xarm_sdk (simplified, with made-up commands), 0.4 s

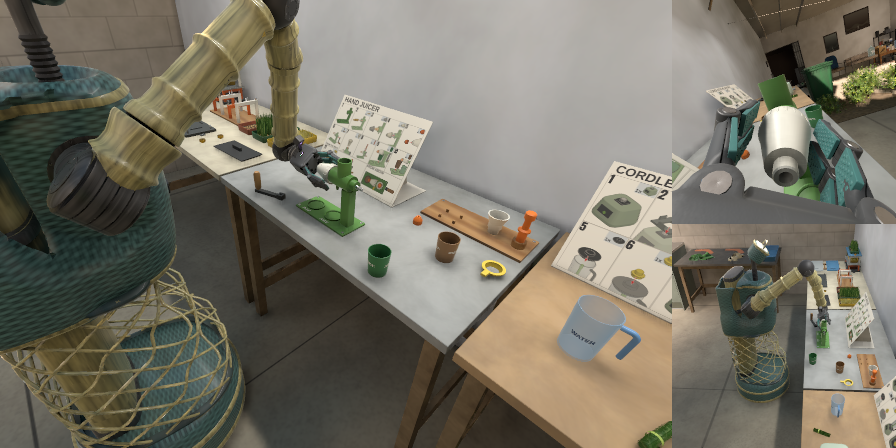R 622 -158 151, 14 -99 -2, -81 -10 -58, 69. Base. Camera 116 -908 586, 48 67 -56, 83 -56 3
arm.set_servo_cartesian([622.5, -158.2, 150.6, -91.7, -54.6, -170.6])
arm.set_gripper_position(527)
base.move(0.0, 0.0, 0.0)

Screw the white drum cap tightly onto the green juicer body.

arm.set_servo_cartesian([621.7, -157.6, 150.5, -91.5, -53.6, -170.7])
arm.set_gripper_position(358)
